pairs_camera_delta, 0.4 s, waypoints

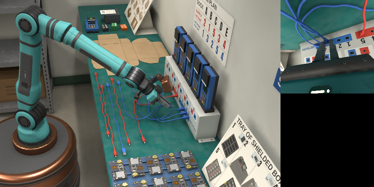R 133 54 1723, 72 58 38, 3 -57 82, 14. Base. Camera 1098, 3 -82 -57

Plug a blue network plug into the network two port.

position x=+32 y=-2 z=+37 rotation rx=+0.8 ry=-10.5 rz=-7.7 grip=-14 | base forward=+0 left=+0 turn_left=+0.0
